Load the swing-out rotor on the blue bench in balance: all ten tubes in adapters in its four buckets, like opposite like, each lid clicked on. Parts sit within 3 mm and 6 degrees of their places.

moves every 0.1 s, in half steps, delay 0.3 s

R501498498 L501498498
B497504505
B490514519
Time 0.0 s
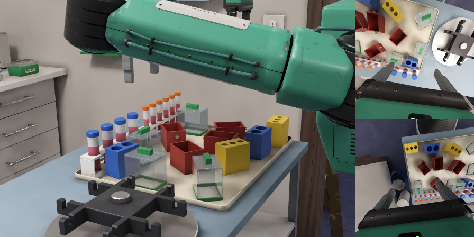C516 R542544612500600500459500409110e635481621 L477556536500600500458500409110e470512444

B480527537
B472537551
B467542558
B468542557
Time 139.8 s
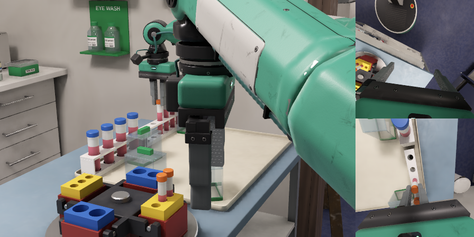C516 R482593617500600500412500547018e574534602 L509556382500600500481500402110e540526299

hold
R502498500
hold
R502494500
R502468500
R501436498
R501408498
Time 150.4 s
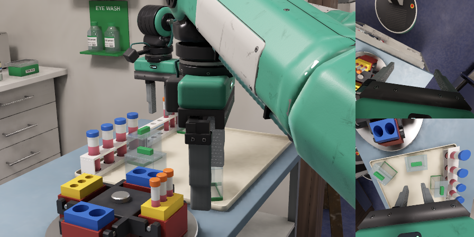C516 R487578542500600500412500547034e563523596 L509556382500600500481500402110e541526298

R501498613500498500500
R502500613
R503502615
R501500613
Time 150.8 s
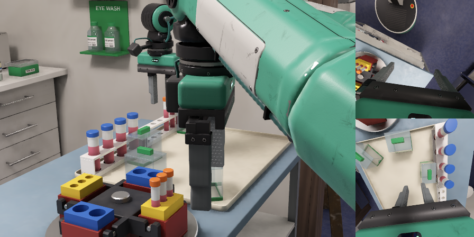C516 R487578566500600500412500547034e573525601 L509556382500600500481500402110e540526299

R501500613
R500500611e511500503
R502500613e502498501
R501498613500500500500e493498498
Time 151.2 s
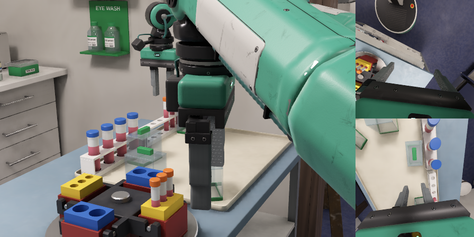C516 R487578590500600500411500546034e578527603 L509556382500600500481500402110e540526299

R500504611
R501508605
R500520578
R501530545
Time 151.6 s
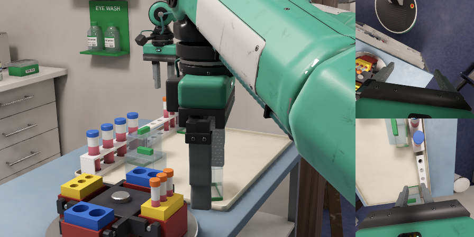C516 R486579614500600499411501546034e578527603 L509556382500600500481500402110e541526299

R500524518
R501510506
hold
R501498498
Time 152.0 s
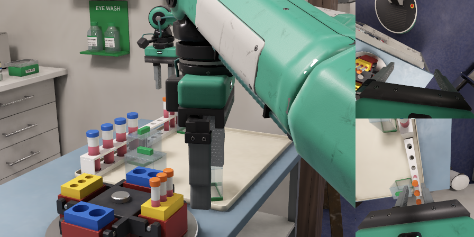C516 R486584626500600499411501546034e576529603 L509556382500600500481500402110e541526299

hold
hold
R502498500
hold
hold
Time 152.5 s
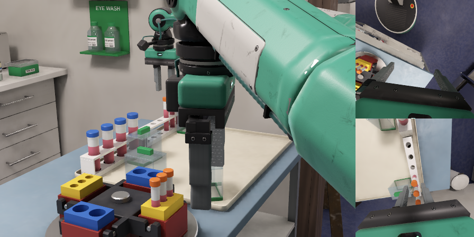C516 R486585626500600500411500546034e576529603 L509556382500600500481500402110e541526299

hold
hold
hold
R501498496
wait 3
R503512497
R505524497
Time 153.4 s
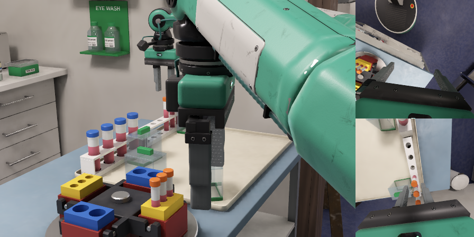C516 R486585626500600500411500546034e576529603 L509556382500600500481500402110e541526299

R505528497
R503524497
R501522498
R502520500
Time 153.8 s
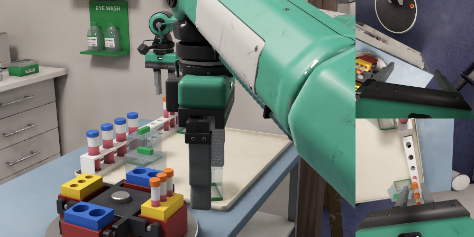C516 R486589625500600500411500546034e577531603 L509556382500600500481500402110e541526299

R502512500
hold
hold
R501496498500500500466
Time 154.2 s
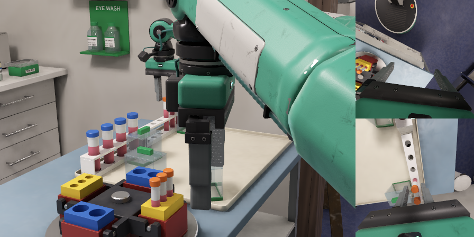C516 R486593626500600500411500546034e576532603 L509556382500600500481500402110e541526299

hold
hold
hold
hold
hold
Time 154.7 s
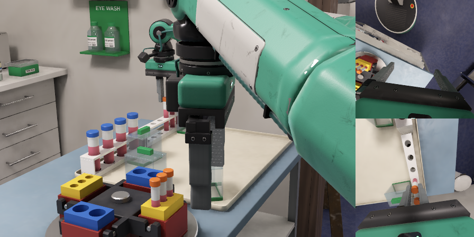C516 R486593625500600500411500546018e576532603 L509556382500600500481500402110e541526299

R504466499
R501432498
R501404496
R502394489
R494400466e487460491
R487416439
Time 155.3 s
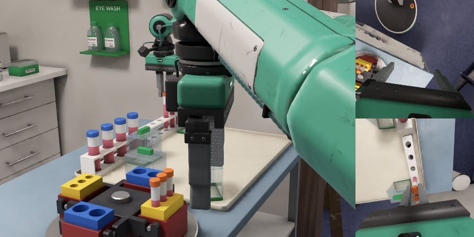C516 R486585625500600500411500546018e577529603 L509556382500600500481500402110e541526299

R479444414
R476470399
R474488391
R475496389
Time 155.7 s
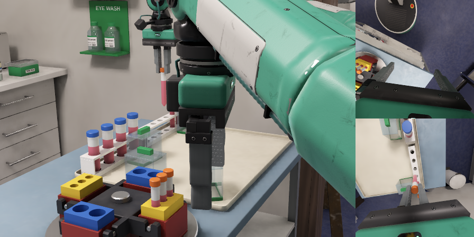C516 R484566617500600500411500546018e575522601 L509556382500600500481500402110e540526299

R475500389
R473500389e462490480
R473500389
R473500389500500502500
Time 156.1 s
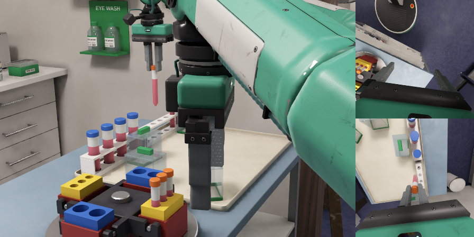C516 R479564594500600500411500546018e570521599 L509556382500600500481500402110e540526299

R475502389
R476500391
R474500391
R474500391e442486456
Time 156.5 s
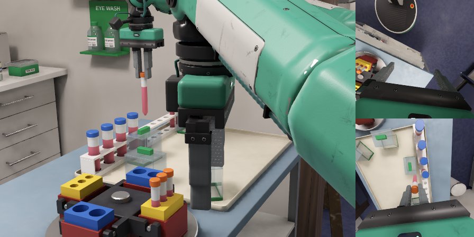C516 R473564571500600501412500547018e561519594 L509556382500600500481500402110e541526299

R473500389
R475498389
R476500391
R476500391
